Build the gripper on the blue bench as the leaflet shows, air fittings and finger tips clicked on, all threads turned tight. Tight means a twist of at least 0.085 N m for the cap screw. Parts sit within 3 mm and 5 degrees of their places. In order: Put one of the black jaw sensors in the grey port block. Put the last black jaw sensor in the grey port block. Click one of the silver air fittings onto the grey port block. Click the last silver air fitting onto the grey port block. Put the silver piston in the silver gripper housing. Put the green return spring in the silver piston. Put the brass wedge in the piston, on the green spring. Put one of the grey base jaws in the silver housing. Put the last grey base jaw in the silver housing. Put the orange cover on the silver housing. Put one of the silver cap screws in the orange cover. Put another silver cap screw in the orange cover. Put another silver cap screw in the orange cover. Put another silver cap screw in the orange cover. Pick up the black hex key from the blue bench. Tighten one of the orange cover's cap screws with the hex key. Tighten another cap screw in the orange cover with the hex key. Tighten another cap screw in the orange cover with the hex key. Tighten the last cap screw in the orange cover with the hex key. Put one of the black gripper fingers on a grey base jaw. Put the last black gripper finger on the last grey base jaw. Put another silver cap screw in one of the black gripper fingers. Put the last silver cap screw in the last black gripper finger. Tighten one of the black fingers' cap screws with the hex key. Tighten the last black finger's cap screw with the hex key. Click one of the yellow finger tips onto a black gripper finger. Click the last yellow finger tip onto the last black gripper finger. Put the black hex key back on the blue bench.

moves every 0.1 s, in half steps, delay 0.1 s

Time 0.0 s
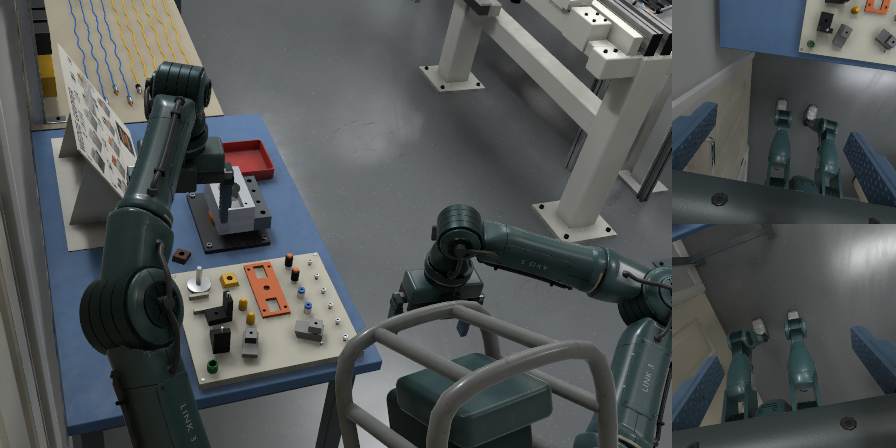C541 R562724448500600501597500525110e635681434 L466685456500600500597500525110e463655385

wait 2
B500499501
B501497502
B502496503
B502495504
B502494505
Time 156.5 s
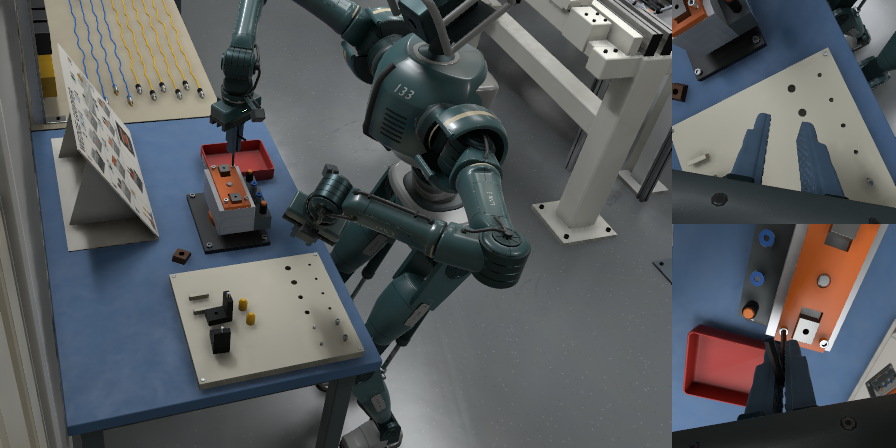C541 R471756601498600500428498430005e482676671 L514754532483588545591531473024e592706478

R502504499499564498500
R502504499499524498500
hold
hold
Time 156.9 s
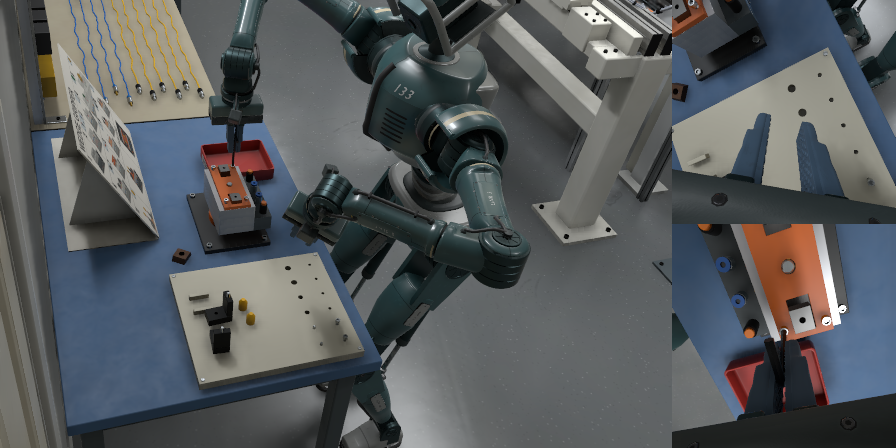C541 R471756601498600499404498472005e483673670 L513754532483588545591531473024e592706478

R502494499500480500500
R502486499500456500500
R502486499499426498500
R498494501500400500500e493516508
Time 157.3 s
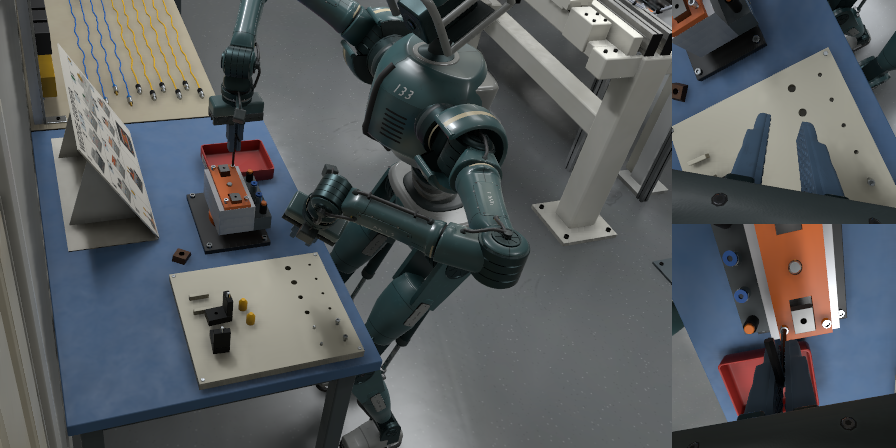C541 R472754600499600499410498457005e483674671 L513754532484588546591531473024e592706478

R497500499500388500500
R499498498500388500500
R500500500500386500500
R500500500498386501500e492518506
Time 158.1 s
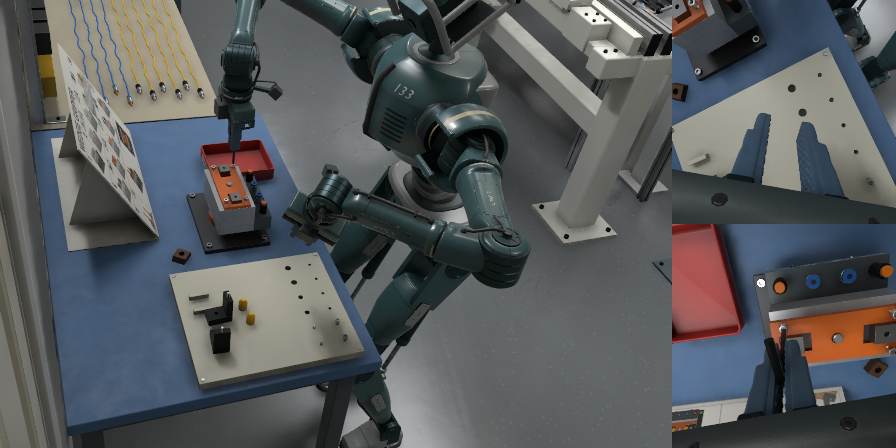C541 R472754600499600500552500415005e479683674 L513754532483588545591531473024e592706478

R500500500500386500500
R502500499498386501500
R500500500498386501500
R500500500500386500500e496512502
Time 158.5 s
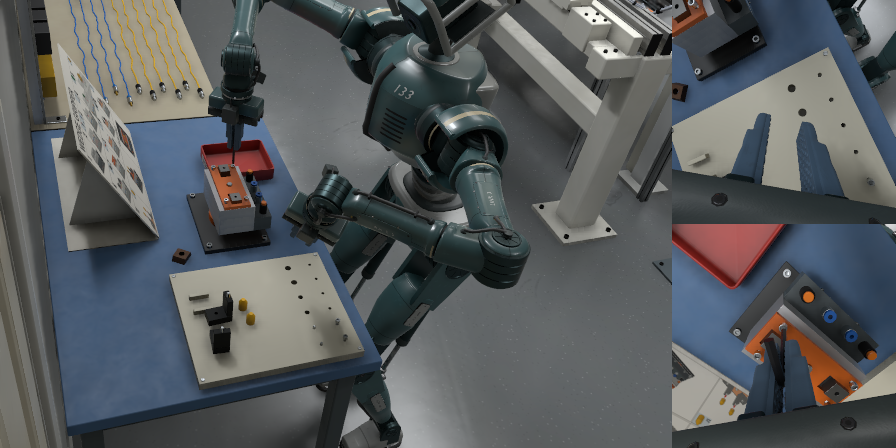C541 R472754600499600499599501485005e478687675 L513754532484588546591531473024e592706478

R501500502500386500500
R501500502500386500500
R500502500500386500500e496512502
R500500500500386500500
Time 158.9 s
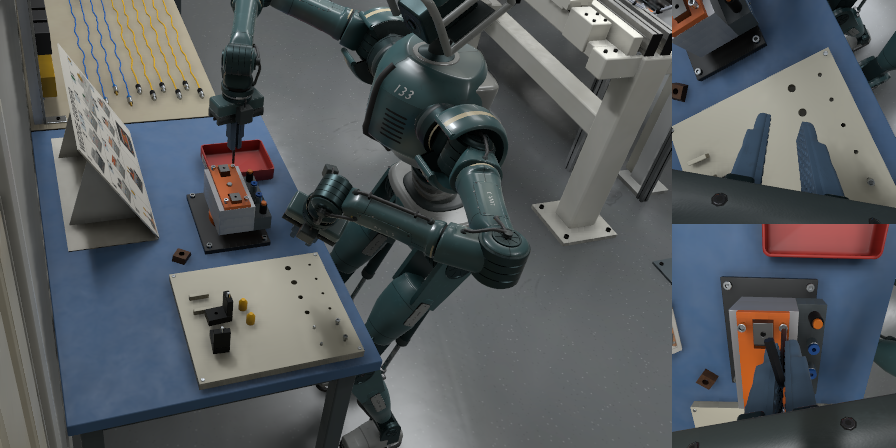C541 R472754600499600499575501566005e477690675 L513754532483588545591531473024e592706478

R500500500501386502500
R500500500500386500500e498510501
R501500502500386500500
R498500501500386500500
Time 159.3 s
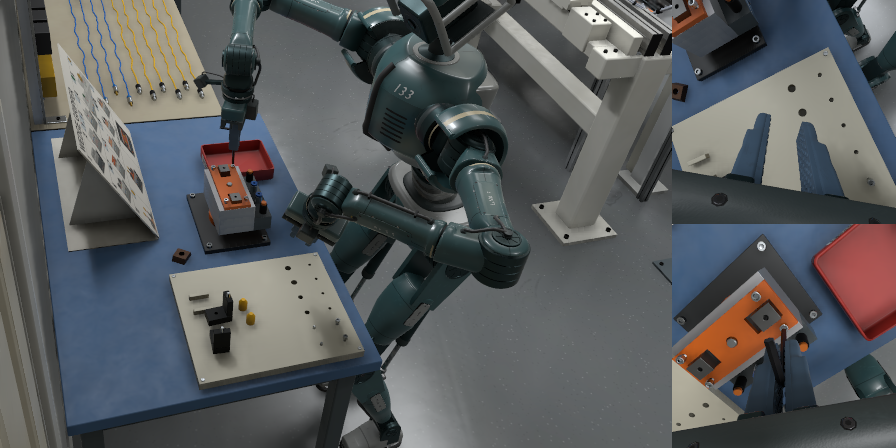C541 R472754600499600500498500600005e476693676 L513754532484588545591531473024e592706478

R500500500500386500500e497510499
R500500500500394500500
R500500500500434500500
R498500501500476500500
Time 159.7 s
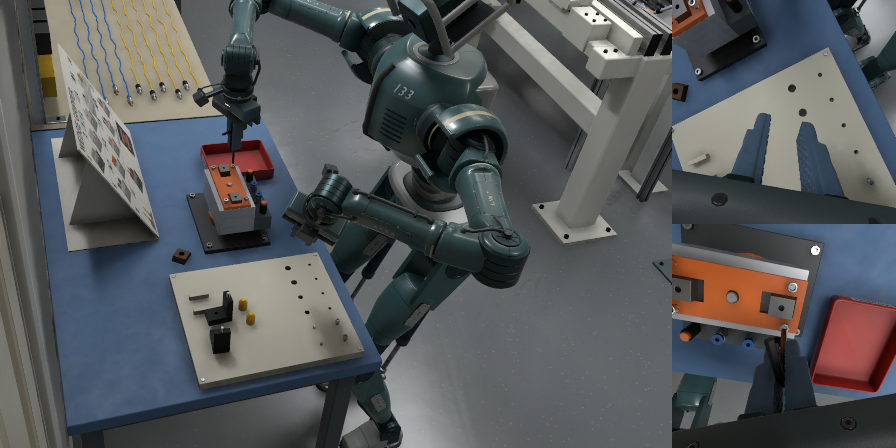C541 R472754600499600499424500565005e476695676 L513754532483588545591531473024e592706478

hold
R500500500
hold
R500504500
R500508500
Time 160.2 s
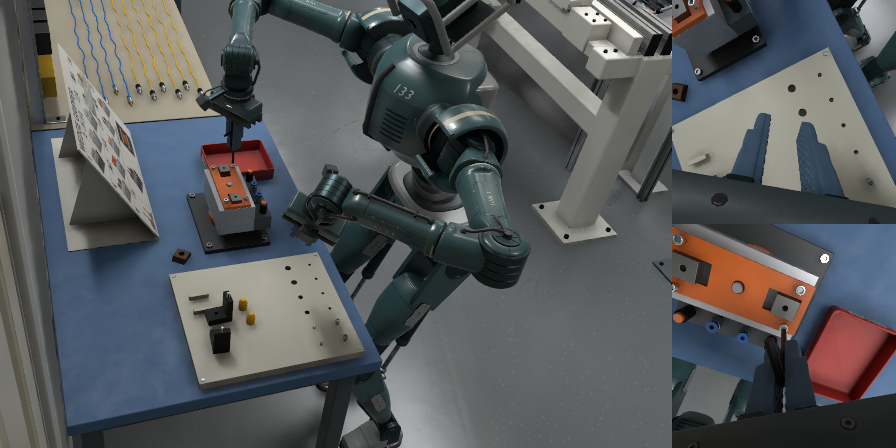C541 R472754600499600499418500557005e476696676 L513754532484588545591531473024e592706478

R500514500
R500514500500508500500
R500508500500546500500
R500508500500586500500e502492499
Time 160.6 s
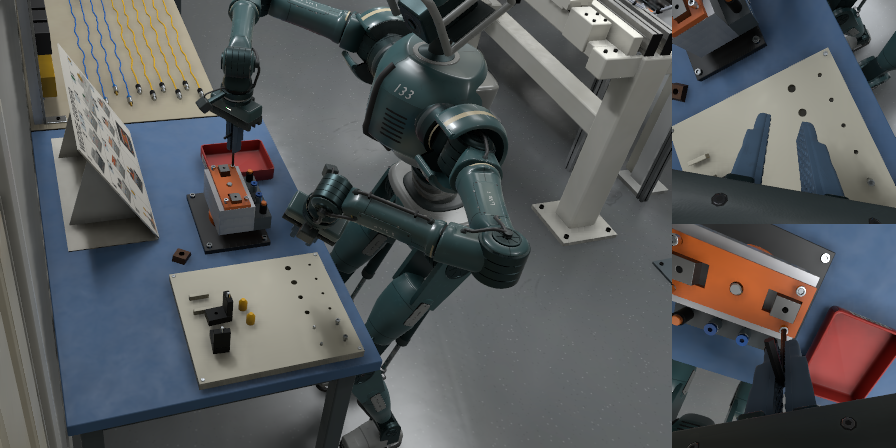C541 R472756600499600499419500559005e475697676 L514754532483588545591531473024e592706478

R500504500500604500500e503486496
R500504500500610500500
R500504500500610500500
R500504500500610500500
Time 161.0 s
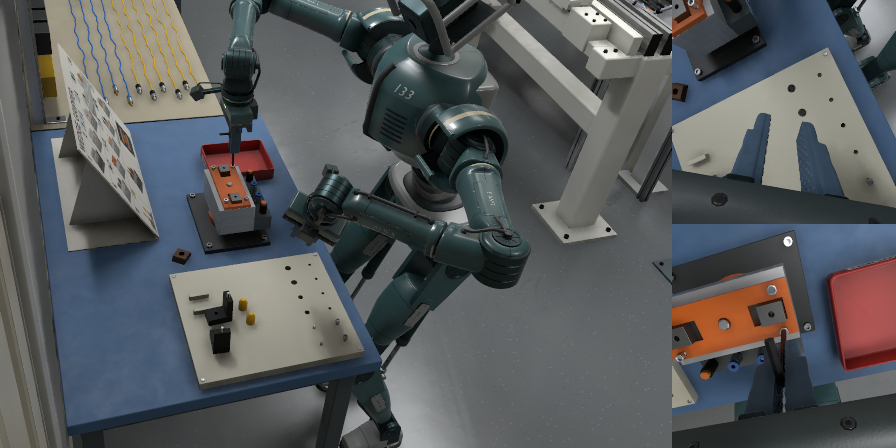C541 R472756600499600499478500598005e476695676 L514754532483588545591531473024e592706478

R500504500500608500500e503488496
R502504499500610500500
R502504499502610499500
R500504500501610497500
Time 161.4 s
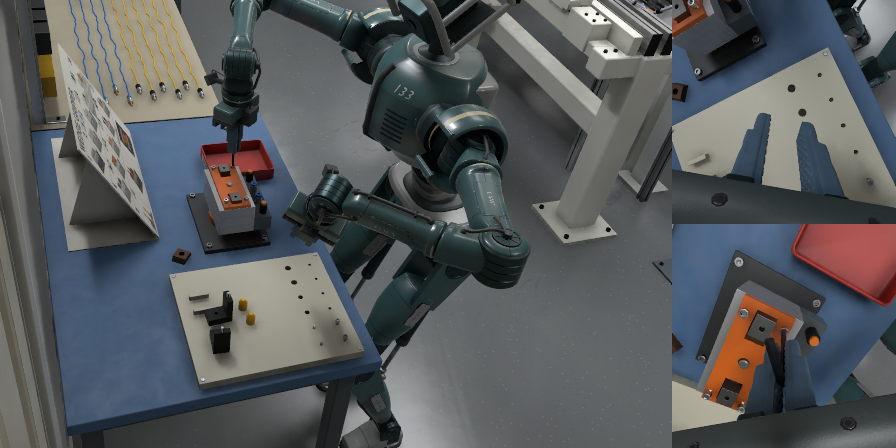C541 R472756600498600499558502582005e476692675 L514754532483588545591531473024e592706478

R500504500499610498500e503486496
R502504499500608500500
R502504499500610500500
R502504499500610500500
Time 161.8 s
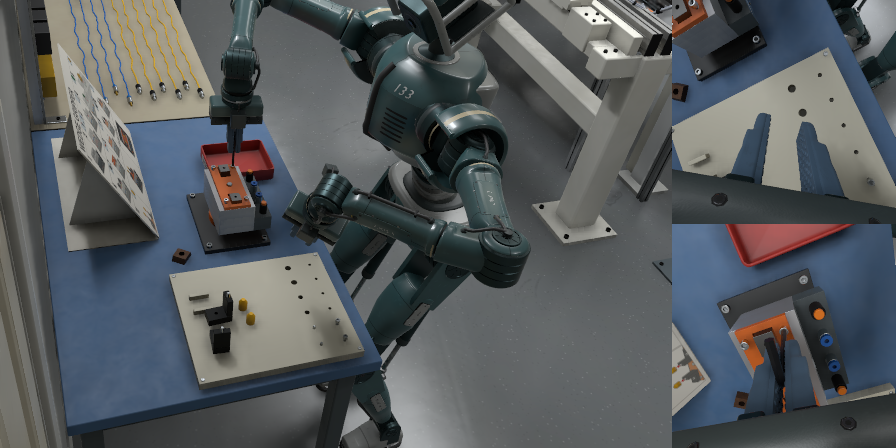C541 R472756600499600500599501513005e477690675 L513754532483588545591531473024e592706478

R500504500499610498500e504484495
R499504498499610498500
R499504498499610498500
R502504499500610500500
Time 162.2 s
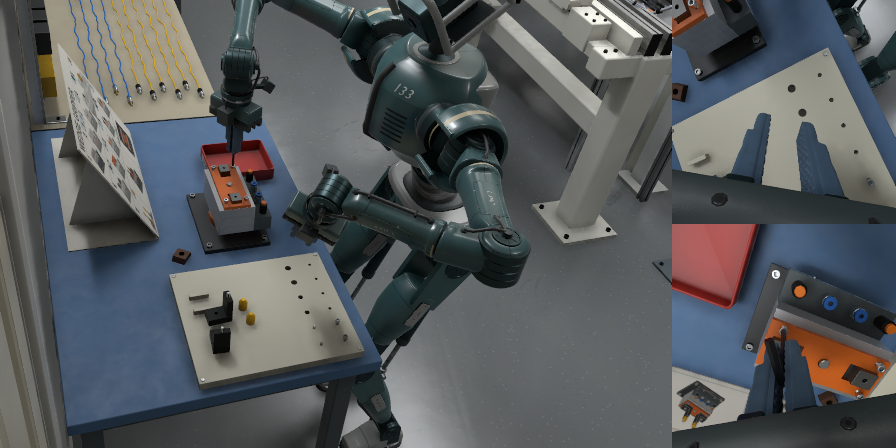C541 R471756600499600499576501435005e478686674 L514754532483588545591531473024e592706478

R502504499500610500500
R500504500499610498500e508480494
R499504498499608498500
R502504499500608500500
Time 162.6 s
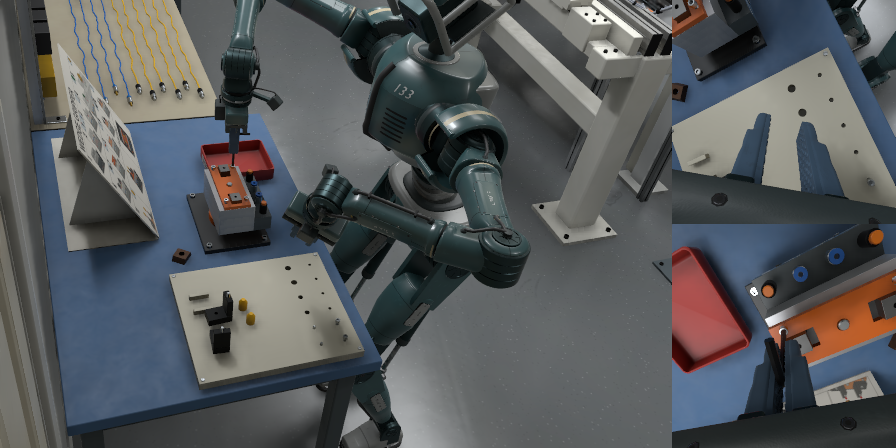C541 R471756600499600499503499400005e479683673 L513754532484588545591531473024e592706478

R502504499500610500500
R500504500499610498500
R502504499499608498500
R502504499500600500500
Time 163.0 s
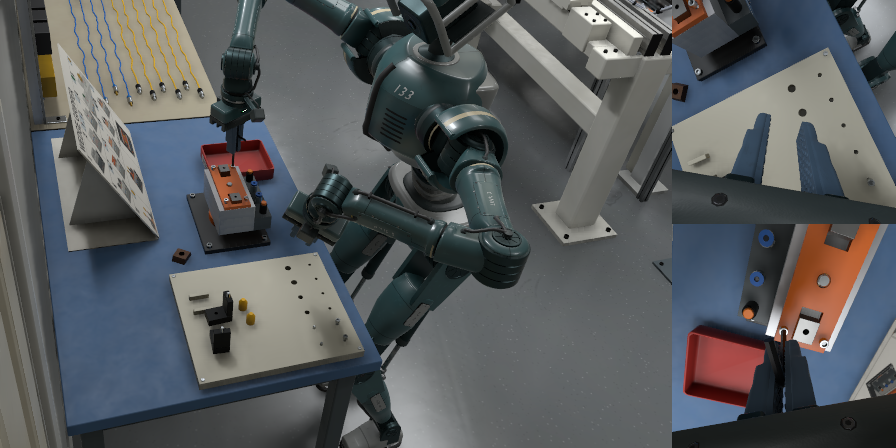C541 R471756601499600499428498430005e480679672 L513754532483588545591531473024e592706478

R502504499500564500500
R500504500499522498500
R499504498499504498500
hold
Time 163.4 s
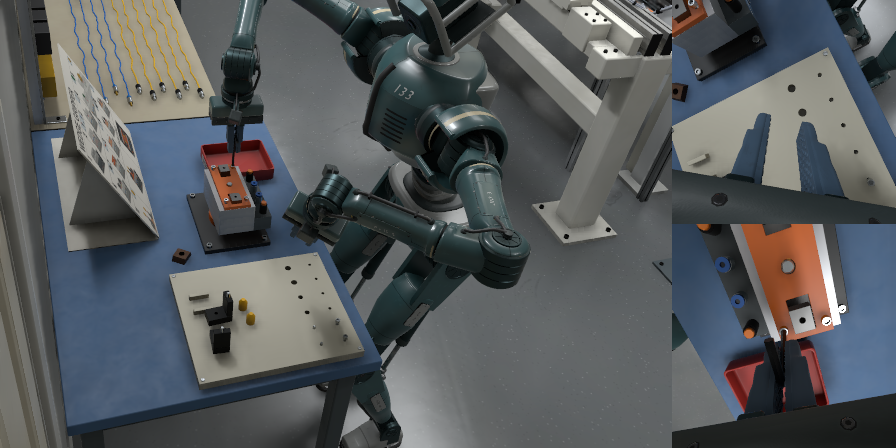C541 R471756601498600499404498472005e481677671 L514754532483588545591531473024e592706478

R502502499500496500500
R502494499500480500500e503494501
R502484499500460500500
R501486497500428500500
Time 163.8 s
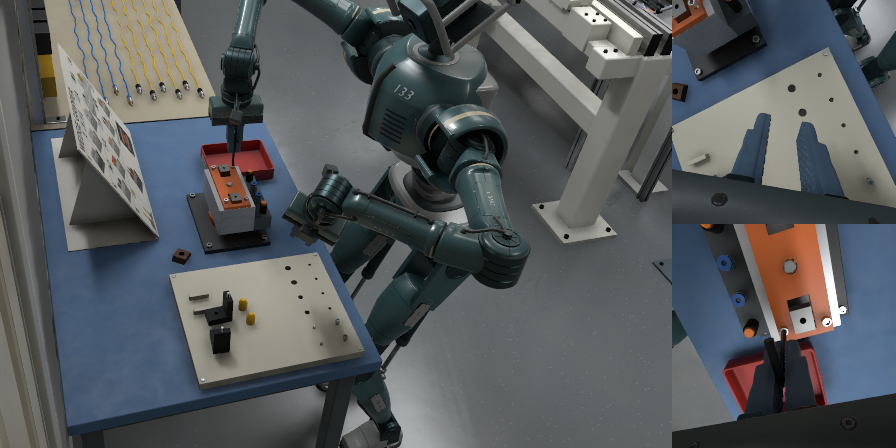C541 R471756601499600499406499466005e482676671 L513754532484588545591531473024e592706478

R499494498500400500500
R498500501500388500500
R498500501500386500500
R500500500500386500500e493516504
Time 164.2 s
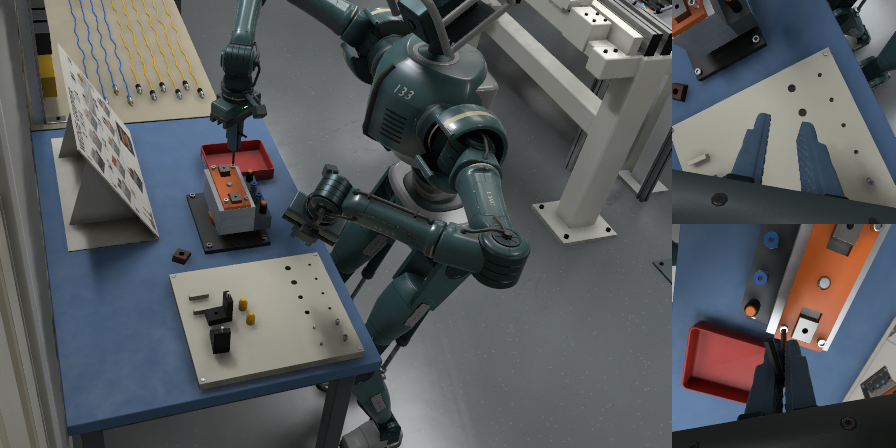C541 R471754600499600500448499414005e480680673 L513754532484588545591531473024e592706478

R499500498498386501500
R501500497498388501500
R500500500500386500500
R501500502500386500500e496514502
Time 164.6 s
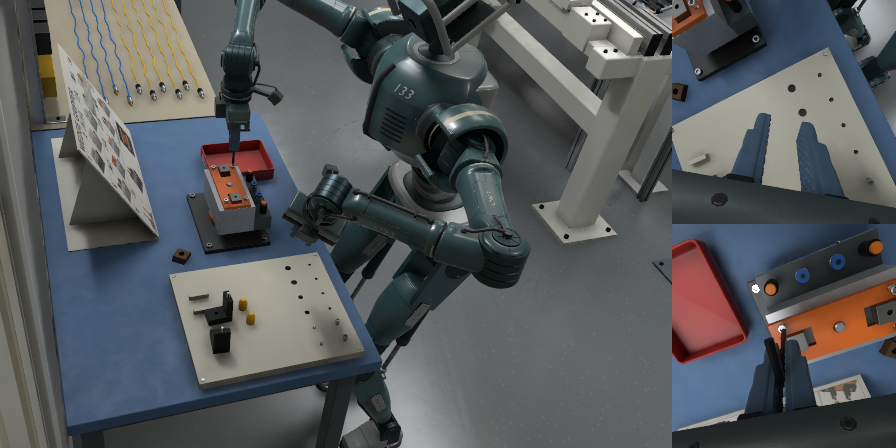C541 R472754600499600499532500405005e478684674 L513754532484588545591531473024e592706478

R500500500500386500500
R500500500500386500500
R500500500500386500500
R501500502500386500500e496512502
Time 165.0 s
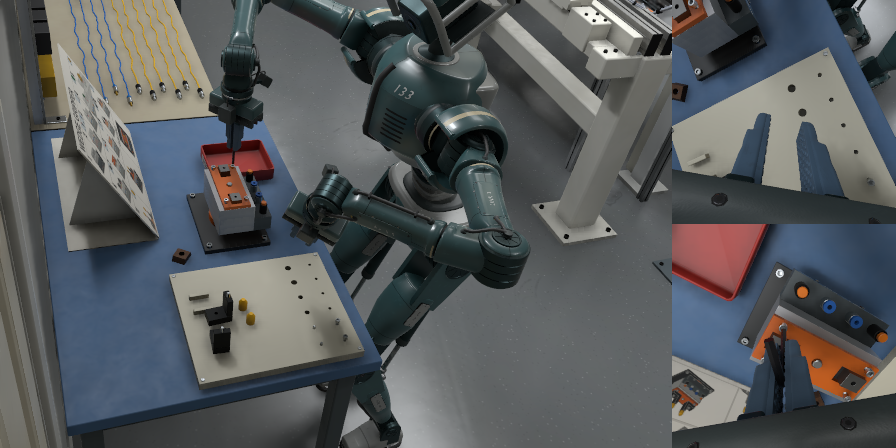C541 R472754600499600500593501463005e477688675 L513754532483588545591531473024e592706478

R503500501500384500500
R500500500500386500500
R500500500500386500500e497510504
R500500500500386500500
